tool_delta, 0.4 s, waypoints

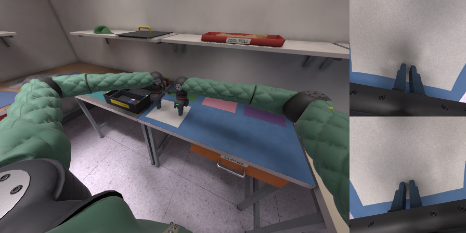R 41 497 605, 0 100 0, 42 0 91, 9. L -113 497 677, 0 100 0, -42 0 -91, 9. Base. Camera 1270, 0 66 76, 100 0 0

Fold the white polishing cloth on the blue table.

R500500503500500500498 L500500503500500500499 B500500500
